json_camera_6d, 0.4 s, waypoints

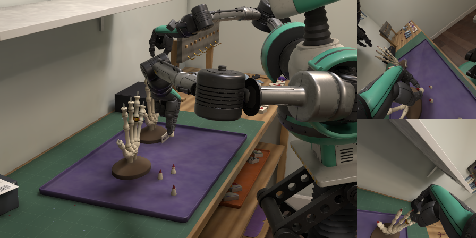R -70 -202 1719, -31 79 53, -67 -58 47, 11, tips 15 29 124, 15 65 125, 6 44 74, -10 40 66, -21 39 60. L -20 26 1487, -3 95 31, -25 29 -92, 1, tips 15 -34 124, 16 -56 126, 6 -45 63, -10 -41 56, -22 -42 51. Base. Camera 644, 3 -95 -31
{"right": {"position": [-0.070, -0.202, 1.719], "rotation": [-0.677, 0.211, -0.705, -0.666, -0.582, 0.466], "gripper": 0.011, "thumb": [0.015, 0.029, 0.124], "index": [0.015, 0.065, 0.125], "middle": [0.006, 0.044, 0.074], "ring": [-0.010, 0.040, 0.066], "little": [-0.021, 0.039, 0.060]}, "left": {"position": [-0.020, 0.026, 1.487], "rotation": [0.968, 0.100, -0.231, -0.251, 0.292, -0.923], "gripper": 0.001, "thumb": [0.015, -0.034, 0.124], "index": [0.016, -0.056, 0.126], "middle": [0.006, -0.045, 0.063], "ring": [-0.010, -0.041, 0.056], "little": [-0.022, -0.042, 0.051]}, "base": [0.000, 0.000, 0.000]}

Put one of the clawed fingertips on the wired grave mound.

{"right": {"position": [-0.070, -0.202, 1.719], "rotation": [-0.677, 0.211, -0.705, -0.667, -0.581, 0.467], "gripper": 0.011, "thumb": [0.015, 0.028, 0.124], "index": [0.015, 0.065, 0.125], "middle": [0.006, 0.044, 0.074], "ring": [-0.010, 0.040, 0.065], "little": [-0.021, 0.039, 0.060]}, "left": {"position": [-0.090, -0.054, 1.498], "rotation": [0.998, 0.044, -0.043, -0.054, 0.313, -0.948], "gripper": 0.000, "thumb": [0.015, -0.043, 0.121], "index": [0.017, -0.047, 0.123], "middle": [0.006, -0.045, 0.063], "ring": [-0.011, -0.043, 0.056], "little": [-0.021, -0.041, 0.052]}, "base": [0.000, 0.000, 0.000]}
